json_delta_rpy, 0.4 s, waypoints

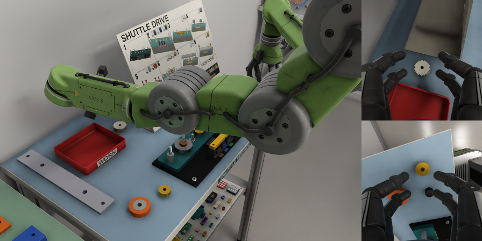R 385 -373 932, 0 0 -100, -97 26 0, 40, tips 18 -28 146, 18 28 147, -18 28 147, -18 -28 147. L 655 61 956, 16 -69 -70, -97 -23 1, 53, tips 18 35 147, 18 -35 147, -18 -34 147, -18 35 146. Base. Camera 37 637 1530, 45 -67 -59, -82 -57 2

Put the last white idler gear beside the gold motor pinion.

{"right": {"position": {"x": -1.9, "y": -1.3, "z": 0.1}, "rotation": {"roll": 0.1, "pitch": 0.0, "yaw": 0.0}, "thumb": {"thumb_x": 0.0, "thumb_y": 0.1, "thumb_z": 0.0}, "index": {"index_x": 0.0, "index_y": -0.2, "index_z": 0.0}, "middle": {"middle_x": 0.0, "middle_y": 0.1, "middle_z": -0.1}, "ring": {"ring_x": 0.0, "ring_y": 0.7, "ring_z": -0.1}}, "left": {"position": {"x": 4.2, "y": -25.0, "z": -10.3}, "rotation": {"roll": 7.8, "pitch": 1.0, "yaw": 1.7}, "thumb": {"thumb_x": 0.0, "thumb_y": -0.7, "thumb_z": 0.0}, "index": {"index_x": 0.0, "index_y": -0.2, "index_z": 0.0}, "middle": {"middle_x": 0.0, "middle_y": -0.2, "middle_z": 0.2}, "ring": {"ring_x": 0.0, "ring_y": -0.1, "ring_z": 0.1}}}
